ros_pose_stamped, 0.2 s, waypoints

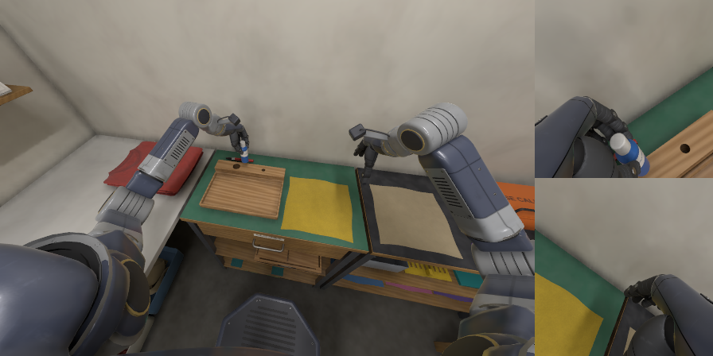R 527 -194 220, 0 0 -100, 100 0 0, 96, tips 15 -12 123, 21 106 124, 4 106 125, -13 107 122, -28 104 102. L 626 208 142, -4 -27 -96, -99 17 -1, 22, tips 16 -28 124, 21 -65 126, 4 -64 126, -12 -59 122, -28 -60 109. Base. Camera 110 14 607, 63 12 -77, 18 -98 0
right_pose: {position: {x: 0.5273, y: -0.1942, z: 0.2200}, orientation: {x: -0.707, y: -0.707, z: 0.001, w: 0.001}}
right_gripper: {position: 0.0960}
right_thumb: {thumb_x: 0.0149, thumb_y: -0.0120, thumb_z: 0.1231}
right_index: {index_x: 0.0211, index_y: 0.1056, index_z: 0.1242}
right_middle: {middle_x: 0.0039, middle_y: 0.1063, middle_z: 0.1253}
right_ring: {ring_x: -0.0126, ring_y: 0.1067, ring_z: 0.1216}
right_little: {little_x: -0.0282, little_y: 0.1044, little_z: 0.1022}
left_pose: {position: {x: 0.6264, y: 0.2080, z: 0.1421}, orientation: {x: 0.638, y: -0.758, z: 0.092, w: 0.105}}
left_gripper: {position: 0.0218}
left_thumb: {thumb_x: 0.0159, thumb_y: -0.0278, thumb_z: 0.1237}
left_index: {index_x: 0.0210, index_y: -0.0651, index_z: 0.1255}
left_middle: {middle_x: 0.0038, middle_y: -0.0640, middle_z: 0.1257}
left_ring: {ring_x: -0.0123, ring_y: -0.0588, ring_z: 0.1217}
left_little: {little_x: -0.0278, little_y: -0.0603, little_z: 0.1094}
base: {forward: 0.0000, left: 0.0000, turn_left: 0.000}

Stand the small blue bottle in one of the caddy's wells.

right_pose: {position: {x: 0.5273, y: -0.1939, z: 0.2200}, orientation: {x: -0.707, y: -0.707, z: 0.000, w: 0.001}}
left_pose: {position: {x: 0.6173, y: 0.2409, z: 0.1350}, orientation: {x: 0.609, y: -0.781, z: 0.087, w: 0.109}}
left_gripper: {position: 0.0070}
left_thumb: {thumb_x: 0.0182, thumb_y: -0.0525, thumb_z: 0.1146}
left_index: {index_x: 0.0201, index_y: -0.0491, index_z: 0.1203}
left_middle: {middle_x: 0.0046, middle_y: -0.0536, middle_z: 0.1219}
left_ring: {ring_x: -0.0124, ring_y: -0.0592, ring_z: 0.1217}
left_little: {little_x: -0.0277, little_y: -0.0602, little_z: 0.1094}
base: {forward: 0.0001, left: 0.0000, turn_left: 0.000}
